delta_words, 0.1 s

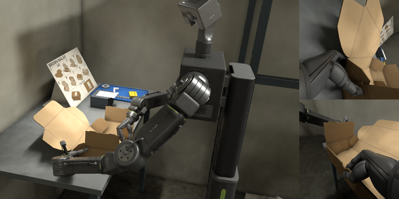R -58 785 1313, 18 82 -54, -94 0 -33, 0, tips 14 29 103, 17 41 105, 4 37 103, -9 35 100, -23 40 92. L -253 795 1221, 58 8 81, 70 -55 -45, 81, tips 13 8 103, 20 -89 104, 5 -89 105, -8 -33 56, -18 -33 50. Base. Camera 1699, 3 39 92, 100 -7 0

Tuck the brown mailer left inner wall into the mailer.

R down 1 near 1 ccw 1t495529485i498476486m500495497r500500500l500500500 L right 10 up 10 near 2 tipaway 2 ccw 3 tipright 1 close 1t501498501i500500500m500500500r500500500l499500499 B500500500
